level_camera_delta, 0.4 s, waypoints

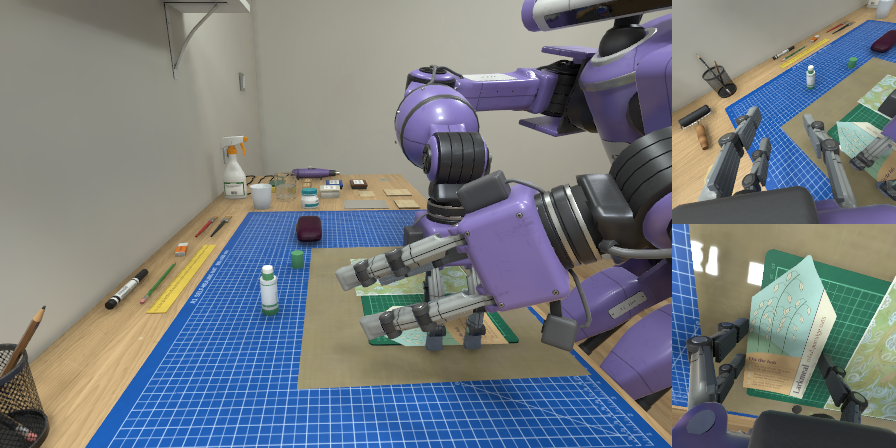R 160 321 502, 1 100 0, -4 0 100, 106. L 47 183 350, -76 50 41, 47 0 88, 58. Camera 339, 0 31 95, 100 1 0

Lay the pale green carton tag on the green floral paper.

R500501497502500500500 L500500500
